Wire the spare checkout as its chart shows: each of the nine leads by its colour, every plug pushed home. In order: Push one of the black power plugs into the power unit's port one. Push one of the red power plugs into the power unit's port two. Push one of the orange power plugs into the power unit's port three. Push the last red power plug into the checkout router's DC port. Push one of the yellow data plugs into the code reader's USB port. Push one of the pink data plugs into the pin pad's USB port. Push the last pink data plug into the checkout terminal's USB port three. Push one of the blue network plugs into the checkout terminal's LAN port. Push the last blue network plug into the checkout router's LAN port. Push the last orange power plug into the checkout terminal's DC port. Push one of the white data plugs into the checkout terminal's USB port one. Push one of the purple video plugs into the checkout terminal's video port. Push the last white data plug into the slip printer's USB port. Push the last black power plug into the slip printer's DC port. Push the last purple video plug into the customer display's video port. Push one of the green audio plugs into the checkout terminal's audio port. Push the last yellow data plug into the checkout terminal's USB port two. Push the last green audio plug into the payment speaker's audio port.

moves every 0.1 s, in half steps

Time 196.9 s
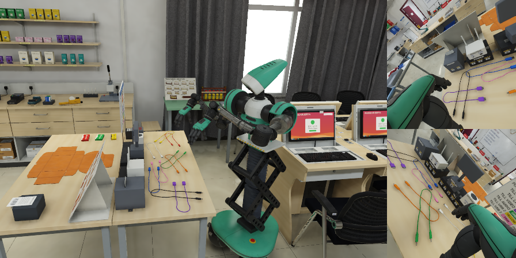C521 R487680748500600500417500444096t515488623i521606624m504606625r487607622l472604602e563687787 L510663633499600500582500557096t515512623i521394624m504394625r487393622l472396602e595638593

hold
Lm500502500
Li498500500m500519499r500511501l500502501
Li496500500m500544485r500542494l502524507
Li495500500m501555462r502564467l506554496
Lm502541456r503551448l507561468
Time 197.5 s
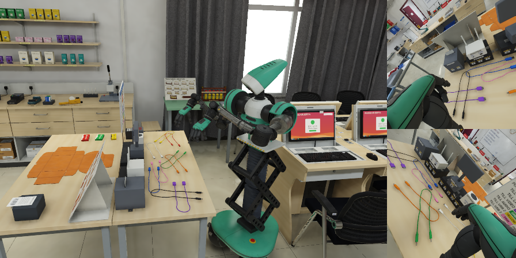C521 R487680748500600500417500444096t515488623i521606624m504606625r487607622l472604602e563687787 L510663633499600500582500557076t515512623i517395624m505447600r488450603l476437606e595638593

Li498500500m502518469l504538454
Lm501504487l502511463
Lm500501494l500500484
Lm500500495r500500495l501500494
Rm500498500 Ll500500498
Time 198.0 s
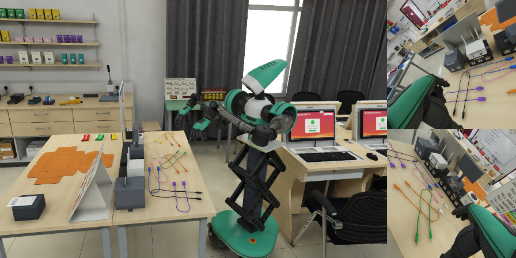C521 R487680748500600500417500444096t515488623i521606624m504606625r487607622l472604602e563687787 L510663633499600500582500557072t515512623i515394624m506456575r490460568l479461560e595638593

Ri498500500m500481499r500489501l500498501 Lr500499497
Ri496500500m500456485r500458494l502476507
Ri495500500m502445462r502437467l506446496
Rm502459456r503449447l507439468
Ri498500500m502482469r502476456l505461455
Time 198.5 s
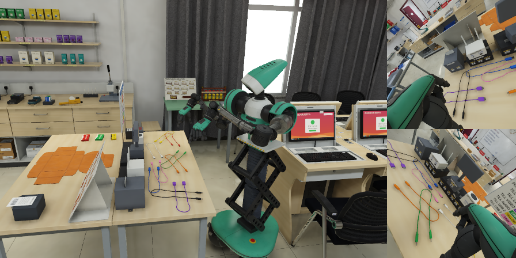C521 R487680748500600500417500444074t515488623i516605624m505548591r489543591l477550598e563687787 L510663633499600500582500557072t515512623i515394624m506456574r490460567l479461560e595638593

Rl501489465
Rm500499493r500500496l500501484
Rr500500498l500501494
Rr500501496l501500497
L503504501504502498500
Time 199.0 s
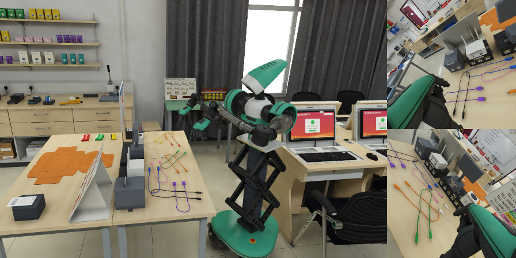C521 R487680748500600500417500444072t515488623i516605624m506543575r490540568l479539560e563687787 L511663633499600500583500556072t515512623i515394624m506456574r490460567l479461560e595638593

Rr500500498 L505510502509504496500
Rr500500499 L508516503515506495500e509524496
L511520504519506493500e513536496
L516526506525508492500e518546496
L521528506530512492500e525550492
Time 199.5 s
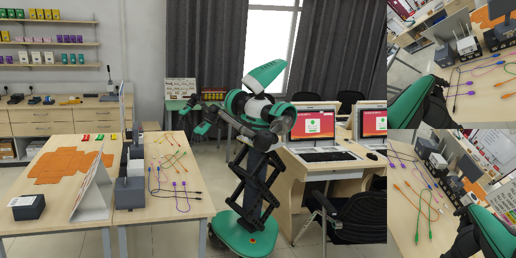C521 R487680748500600500417500444072t515488623i516605624m506543575r490540566l479539560e563687787 L514669635506598517585486550072t515512623i515394624m506456574r490460567l479461560e597645592

L524532504536514492500e533556491
L526532499541512493500e539562494
L530532494544512494500e547566497
L535534490546512498500e555568500
L539532483547510501500e563570501
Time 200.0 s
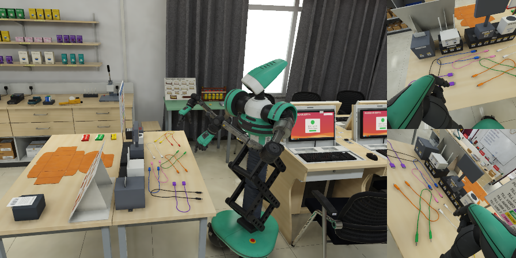C521 R487680748500600500417500444072t515488623i516605624m506543575r490540566l479539560e563687787 L522677635514585551589467531072t515512623i515394624m506456574r490460567l479461560e608661591

L542530473546508504500e571568504
L545528465546504507500e578566509
L550526456545500511500e586558512
L555528449543498515500e592552515
L561526442537494517500e595544518
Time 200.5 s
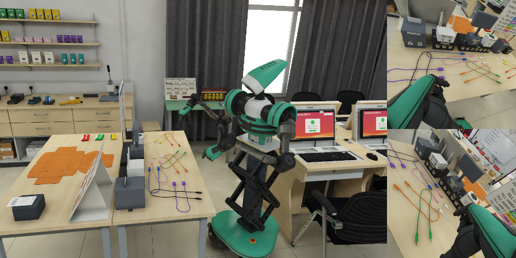C521 R487680748500600500417500444072t515488623i516605624m506543575r490540566l479539560e563687787 L534683625508560579593466516072t515512623i515394624m506456574r490460567l479461560e630677593

L564522436533490517500e596536520
L567520432529486519500e597524522
L571518430523484520500
L572514429516484519500
L573512431511482519500e586498521
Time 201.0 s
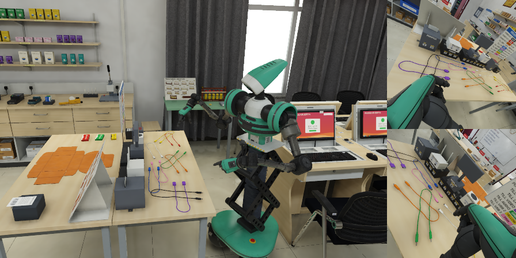C521 R487680748500600500417500444072t515488623i516605624m506543575r490540566l479539560e563687787 L550687608490543590595478521072t515512623i515394624m506456574r490460567l479461560e655683598

L571506435508482516500e582488518
L567502441505484515500e575482517
R500498500 L562496445500484513500e565476515
L558494450497486512500e560474513
L552490455496488511500e552474510
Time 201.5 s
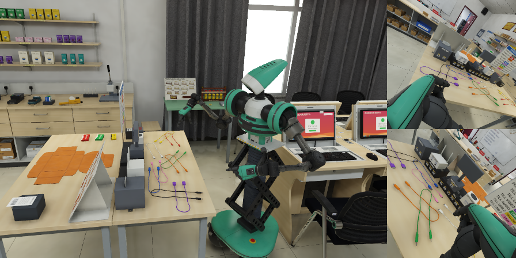C521 R487680748500600500417500444072t515488623i516605624m506543575r490540566l479539560e563687787 L567686591469539587593492537072t515512623i515394624m506456574r490460567l479461560e674678602

L543490461495490509500e542474509
L536490469495490507500e537476507
L530490474495492507500e529478506
L524492480495496504500e521482503
L517490485497496504500e514484502
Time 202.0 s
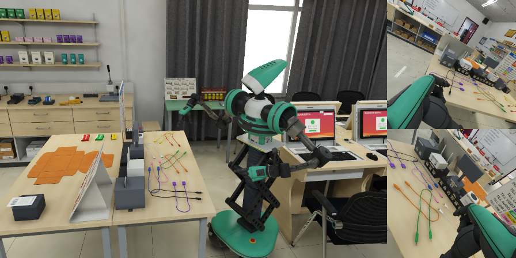C521 R487679748500600500417500444072t515488623i516605624m506543575r490540566l479539560e563687787 L575684583460541582590499544072t515512623i515394624m506456574r490460567l479461560e683672604

L511494490e510490502
Le504496500
L502500499498500501500
L500500500
L500500500500500500500
hold
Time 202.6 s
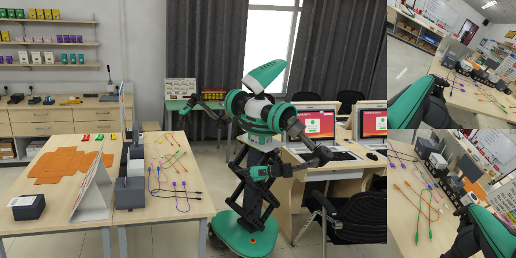C521 R487680748500600500417500444072t515488623i516605624m506543575r490540566l479539560e563687787 L576684582459541582589500545072t515512623i515394624m506456574r490460567l479461560e684671604

R501500497497500499500t500505501i500496501
R501500488493498495500t500510501i500490501
R502502477486498489500t500512501i500489501
R505504460475496481500t500511499i499487496
R506508444465494473500t500511494i500487488e485506487
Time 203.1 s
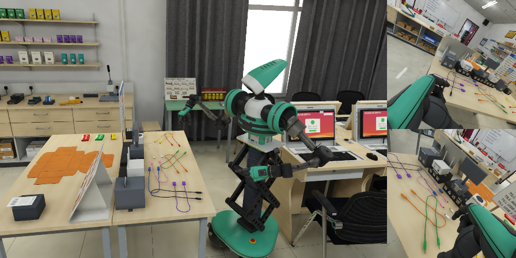C521 R488680741510599486419500442049t515502624i515589623m506543575r490540566l479539560e561688785 L576684583459541582589500545072t515512623i515394624m506456574r490460567l479461560e684671604

R507510428455494466500t500512487i501486483e488502493
R507512419450494462500t500511484i501489487
R510512415446492457500t501509488i501490494
R511512412446492457500t501511494i501490499
R510512411448492456500t501510498i501495500
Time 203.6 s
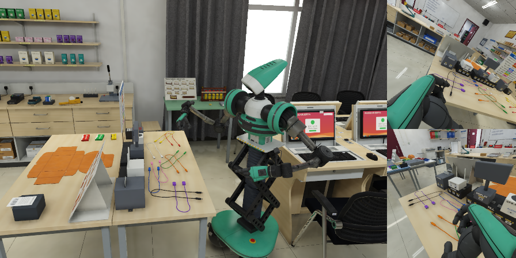C521 R491683718543573448423500436022t516520607i517570608m506543575r490540566l479539560e557692778 L576684583459541582589500545072t515512623i515394624m506456574r490460567l479461560e684671604

R509510418453492458500t501505499i501495500
R507508432460494464500
R506508448469496473500
R505506464478498482500t499500500
R503502479488500490500t500502500
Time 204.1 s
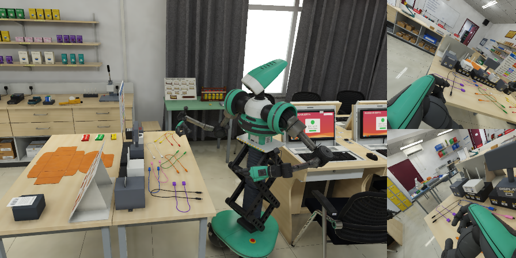C521 R493683703561542433426500432017t517523606i518567608m506543575r490540566l479539560e557697766 L576684582459541582589500545072t515512623i515394624m506456574r490460567l479461560e684671604

R502500490496500495500t500503500
Rt500501499i500498499
Rt501505498i501493497m500500498r500501498l500500498
Rt500501500i500499500m501500500r500501500l500500499
Rt500505499i500496499m500500498r500500499l500500499 Le495510504
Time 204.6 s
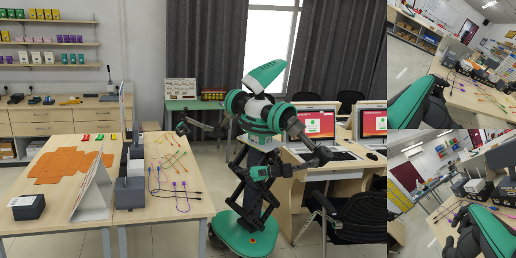C521 R494683702562541433426500432011t517528605i518564607m506543574r490541565l479539559e557698765 L576684583459541582589500545072t515512623i515394624m506456574r490460567l479461560e684671604

Rt500499501i499504501m500500501r500500501l500500501 L500498500e482538518
Rt500499501 Le467560527
L498498501e456568533
Le448566534
Le441562533
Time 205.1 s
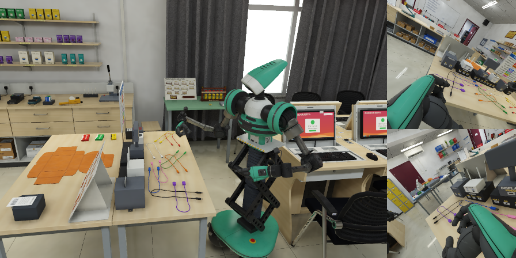C521 R494683702562541433426500432013t517527606i517567607m506543574r490540566l478539560e557698765 L576684583459540582589500545072t515512623i515394624m506456574r490460567l479461560e676685611

Le434556534
Le429550532
L500498500e427542529
Le449526518
hold
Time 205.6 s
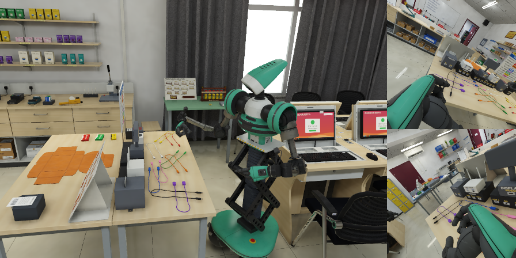C521 R494684702562541433426500432013t517527606i517567607m506543574r490540566l478539560e557698765 L576684583459540582589500545072t515512623i515394624m506456574r490460567l479461560e660697619

hold
Rt500501500 L500500500
R505504497501494502500t500502500i500499500
R511510495504488505500t501506498i501495498m500500498r500500498l501500498
R522520490509478509500t500502499i500498499m500501500r500500499l501500500
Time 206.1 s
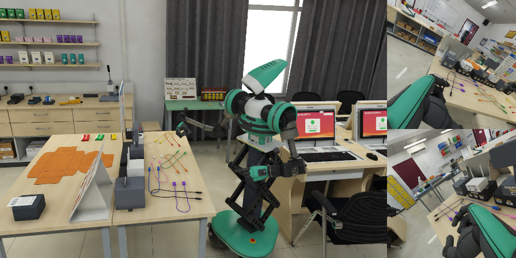C521 R495685701565543437430500428008t518531606i518564606m506543573r490540565l479539559e556698765 L576684583459540582589500545072t515512623i515394624m506456574r490460567l479461560e659697619

R532530483511468514500t501506498i501495498m500500498r500500498l500500498
R542540477515458522500t500497501i500502502m500500501r500500501l500500501
R550546471515450526500
R556552469515444531500e468480517
R559554469511442532500e470480517
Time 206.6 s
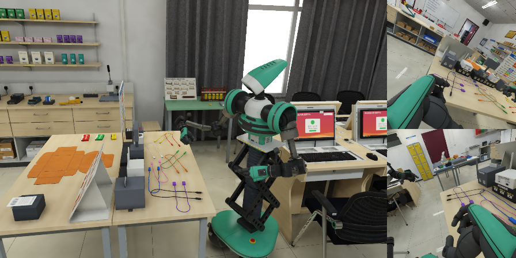C521 R506696696572562470462500408011t518529606i518565608m506543574r490540566l479539560e551695767 L576684583459540582589500545072t515512623i515394624m506456574r490460567l479461560e659697619

R559554469509444533500e474484506
R559552469505444533500e472482507
R559552469500444533500e475484503
R555550471498446532500
R548542475495454527500
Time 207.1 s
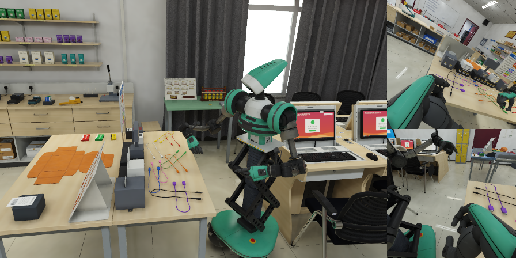C521 R522712689554584509516500401011t518528606i518566608m506543574r490540566l479539560e544691768 L576684583459540582589500545072t515512623i515394624m506456574r490460567l479461560e659697619

R541534478495462522500
R529524486496474515500
R518516491496484511500
hold
R504502498498498501500
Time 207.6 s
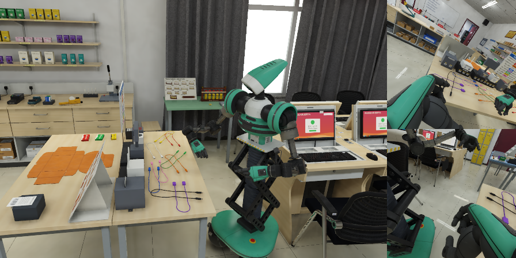C521 R527717686543589515533500406011t518528606i518566608m506543574r490540566l479539560e544692765 L576684583459540582589500545072t515512623i515394624m506456574r490460567l479461560e659697619

hold
R500500500
hold
B504505497
B510515492
B518525486
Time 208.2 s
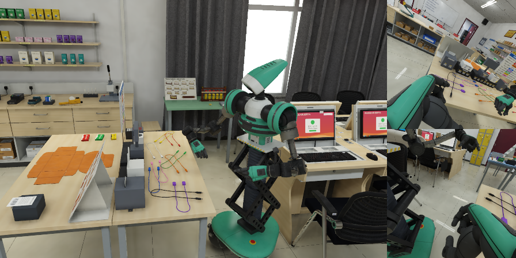C521 R526717685543589514532499405011t518528606i518566608m506543574r490540566l479539560e545692763 L575683581460541582590500544072t515512623i515394624m506456574r490460567l479461560e658697616

B525534481
B531542477
B535549474
B538552471
B540554470
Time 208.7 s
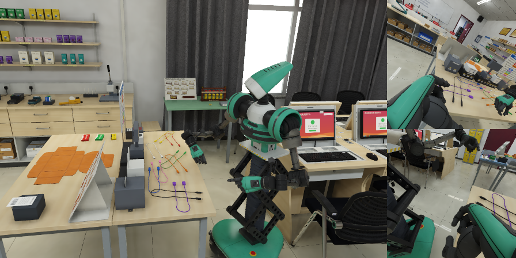C521 R524717662544589510523500403011t518528606i518566608m506543574r490540566l479539560e549692741 L562683554468540586594500535072t515512623i515394624m506456574r490460567l479461560e650697585

B540553470
B538551472
B534546474
B528539478
L501496506498500501500 B522530483
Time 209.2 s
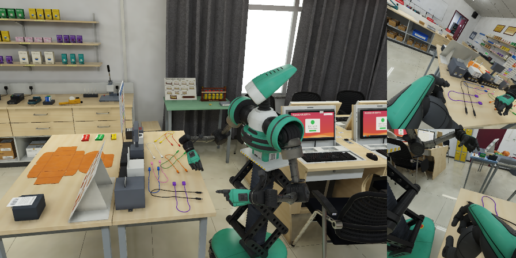C521 R519717641545589507515500401011t518528606i518566608m506543574r490540566l479539560e552692717 L548684530475540588596500527072t515512623i515394624m506456574r490460567l479461560e637697551

B515521489
B508511494
B504507496
B505513493
B510525488
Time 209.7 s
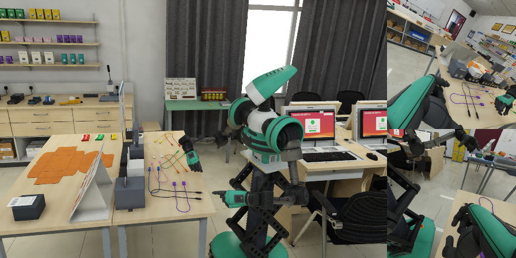C521 R518717636545589504511499401011t518528606i518566608m506543574r490540566l479539560e553692709 L543683525478541588597500524072t515512623i515394624m506456574r490460567l479461560e633697542

B515537483
B520546479
B523553475
B525558472
B526561470
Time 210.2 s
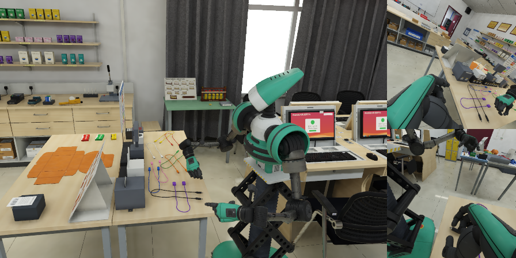C521 R518717617545589501504500400011t518528606i518566608m506543574r490540566l479539560e559692687 L535684503485541590599500516072t515512623i515394624m506456574r490460567l479461560e625697513

B527561470
B526559471
B524555473
B521548477
B517539481
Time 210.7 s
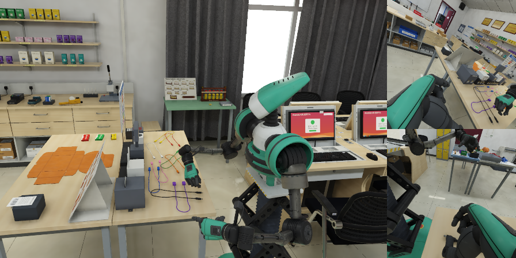C521 R515717591545589497493500400011t518528606i518566608m506543574r490540566l479539560e563692660 L520684477495540591600500506072t515512623i515394624m506456574r490460567l479461560e612697481

B512529486
B507518491
L503496505
hold
hold
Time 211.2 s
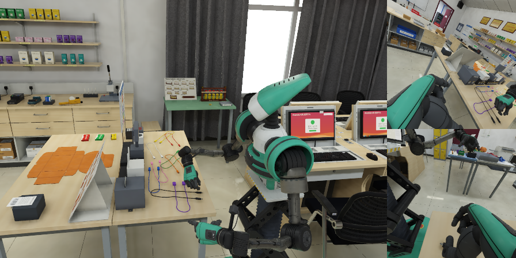C521 R515717588545589496491500400011t518528606i518566608m506543574r490540566l479539560e564692652 L517683473497541591600500504072t515512623i515394624m506456574r490460567l479461560e608697471

hold
hold
R495506507
R489514519
R485528529500502500500
